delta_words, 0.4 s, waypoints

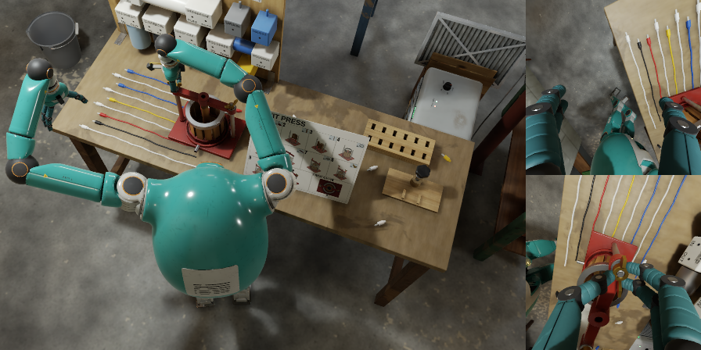R -281 1509 1092, 0 100 3, -2 -3 100, 8, tips 0 -5 144, 12 24 146, -12 15 145. L -635 1456 939, 0 100 1, 72 -1 70, 126, tips 0 75 145, 12 -74 147, -12 -74 147. Base. Camera 1771, 2 90 44, 100 -3 0

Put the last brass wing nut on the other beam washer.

R left 8 down 2 cw 41 close 8t500520488i500475490m500486494 L left 1 down 1 away 1 B500500500
